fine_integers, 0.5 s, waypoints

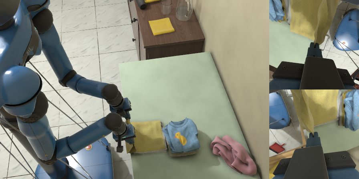R 394 -171 935, 28 3 -96, 96 -2 28, 2. L 392 -35 936, 28 -3 -96, -96 -1 -28, 3. Base. Camera 390 -767 2172, 4 58 -81, 99 -13 -5
39363,-17069,93477,20964,20725,3333,227,39228,-3452,93556,-20886,20795,-3351,284,0,0,0

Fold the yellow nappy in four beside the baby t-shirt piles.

41749,-17085,92122,21334,21205,2609,36,41574,-3457,92119,-21298,21180,-2657,0,33,30,3
